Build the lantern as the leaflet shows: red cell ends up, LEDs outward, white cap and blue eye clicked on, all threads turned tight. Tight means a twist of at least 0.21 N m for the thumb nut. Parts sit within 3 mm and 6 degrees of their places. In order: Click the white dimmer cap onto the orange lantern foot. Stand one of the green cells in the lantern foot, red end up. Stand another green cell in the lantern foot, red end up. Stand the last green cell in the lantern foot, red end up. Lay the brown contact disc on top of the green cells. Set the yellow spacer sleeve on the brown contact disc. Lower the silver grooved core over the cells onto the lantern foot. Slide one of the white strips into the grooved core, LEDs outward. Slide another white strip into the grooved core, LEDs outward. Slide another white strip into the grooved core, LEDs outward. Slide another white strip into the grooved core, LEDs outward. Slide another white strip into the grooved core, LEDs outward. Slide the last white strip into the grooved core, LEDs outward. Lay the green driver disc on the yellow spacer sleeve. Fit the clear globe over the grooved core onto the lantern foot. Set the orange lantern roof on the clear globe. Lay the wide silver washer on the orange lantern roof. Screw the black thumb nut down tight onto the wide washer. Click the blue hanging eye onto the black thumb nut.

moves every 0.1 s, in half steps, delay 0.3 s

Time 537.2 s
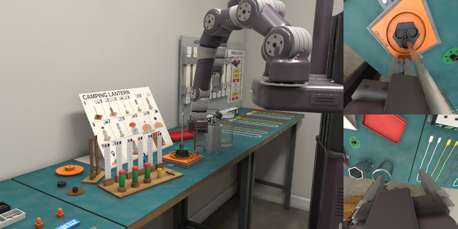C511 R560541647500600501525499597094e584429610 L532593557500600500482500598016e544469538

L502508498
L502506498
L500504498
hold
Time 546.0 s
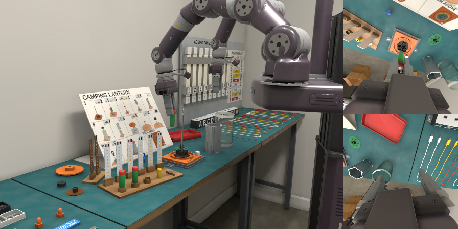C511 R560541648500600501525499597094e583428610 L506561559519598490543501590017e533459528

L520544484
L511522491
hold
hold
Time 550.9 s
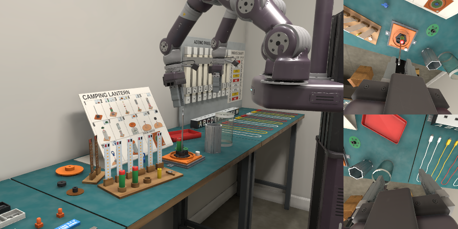C511 R560541647500600501525499597094e583428610 L512544557518598491545500590027e539441524

hold
hold
hold
B500502500
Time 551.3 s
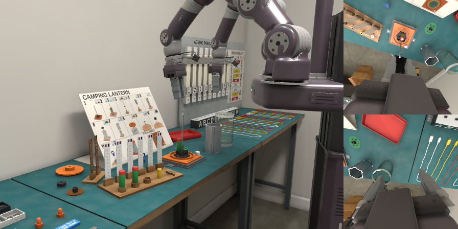C511 R560541647500600501525499597094e583428610 L512539557518598491545500590027e540440523

B502512501
B505525502
B507532502
B506528502
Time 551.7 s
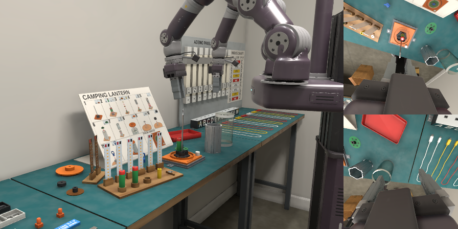C511 R560541646499600500525500597094e583428608 L512540556518598491544500590027e539440521

B503516501
hold
hold
hold
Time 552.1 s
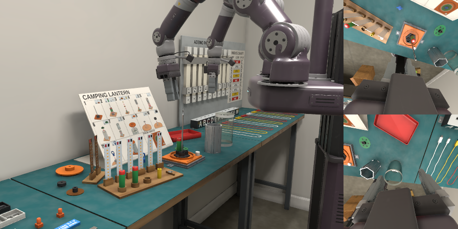C511 R552540633500600502525498597094e577428598 L505540542519598492544499590027e534440510

hold
hold
hold
hold
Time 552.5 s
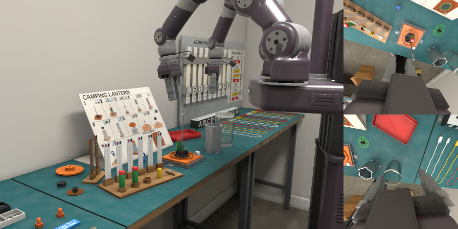C511 R554541637499600500525500597094e577429598 L507540546518598491544500590027e534440511

hold
hold
L496504485500496500507
L488512466500488500500
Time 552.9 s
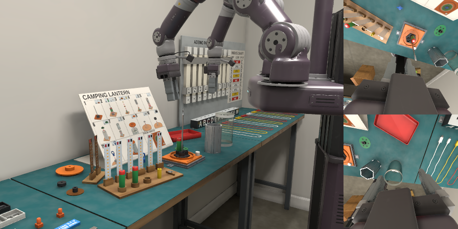C511 R554541635500600501525499597094e577429598 L507540545518598491544500590027e534440511

L478522445500476500500
L468530428500464500500
L461536413500450500500
L458538407500438500500
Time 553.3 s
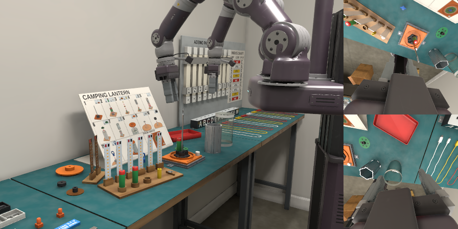C511 R554541635500600501525499597094e577428598 L504542539519598493535500594034e532440508

L460540405500432500500
L460538411500432502500
L460538411500430502500
L460538411500432500500
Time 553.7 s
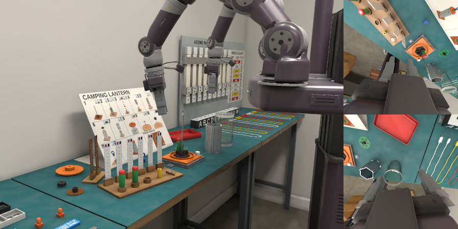C511 R554541635500600501525499597094e577428598 L495551520521598502493500600034e523442497

L458542409500432500500
L454544408500434502500
L459548413498442502500
L466550428498456502500
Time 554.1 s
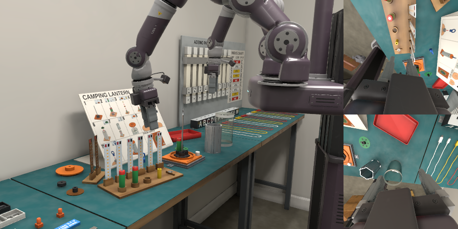C511 R554541635500600501525499597094e577429598 L485560501518598512444500583034e515447483

L477542451500472502500
L489532475500484502500
L495516489
L500504498
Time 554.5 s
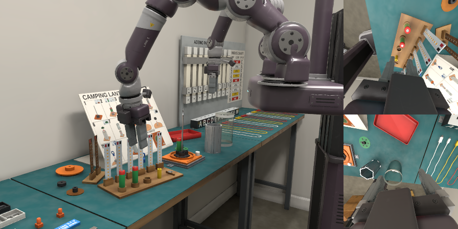C511 R554540635500600501525499597094e577429598 L478570486513598517420500560034e509456472

hold
L502498500500500500500
hold
L500502498
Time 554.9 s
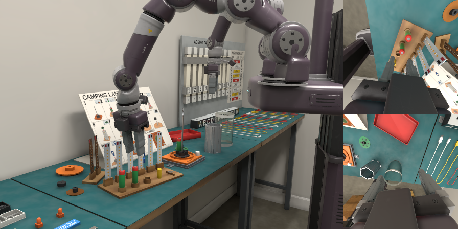C511 R554540635500600501525499597094e577428598 L477573485512598517418500557034e508457472

L500514498
L498528498
L496548498
L496560498
L500554498
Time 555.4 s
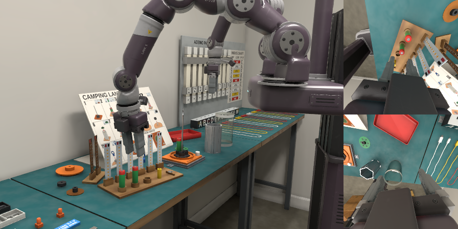C511 R554540635500600501525499597094e577429598 L477575485512598517418500557034e507460472

L502538498
L502520498
hold
hold
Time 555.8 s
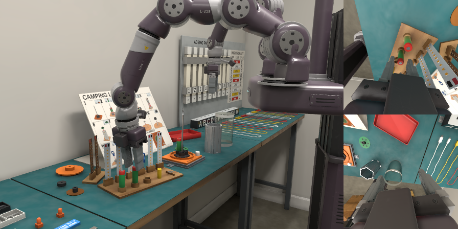C511 R554540635500600501525499597094e577428598 L476586485512598517418500557034e504470472

hold
L502498498500500500466
hold
hold
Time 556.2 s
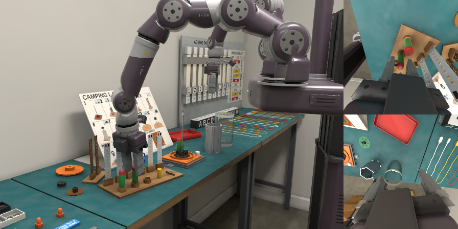C511 R554540635500600501525499597094e577428598 L476588485512598517418500557034e503471472

hold
L502490500
L502474500
L504456504500498500500
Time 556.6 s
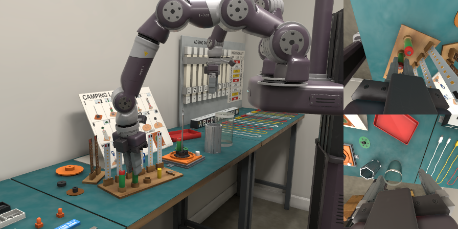C511 R554540635500600501525499597094e577428598 L476588485512598517418500557017e503471472

L509438511500494500500
L524430533500488500500
L543430563500482500500
L561442587500476498500
